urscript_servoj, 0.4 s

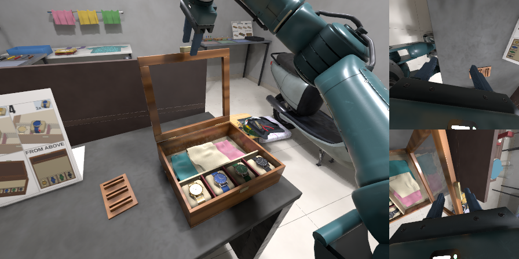R joints 111 29 -72 61 -102 97 -64, 627 -224 371, 50 4 -87, 86 8 50, 48. L joints 147 69 -123 134 -60 90 140, 296 249 201, 1 -7 -100, 98 -18 2, 80. Torso joints 256. Base. Head -22 36. Camera 111 -32 451, 76 -30 -58, -37 -93 0
servoj([1.9296, 0.5059, -1.2498, 1.0679, -1.7822, 1.6938, -1.1249]) # right
rq_move(145) # right
servoj([2.5712, 1.2024, -2.1457, 2.3317, -1.0519, 1.5635, 2.4368]) # left
rq_move(70) # left
set_torso([0.256])
set_base([0.000, 0.000, 0.0000])
set_head([-0.3793, 0.6206])

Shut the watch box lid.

servoj([1.9016, 0.5018, -1.2576, 1.0627, -1.7925, 1.6628, -1.1284]) # right
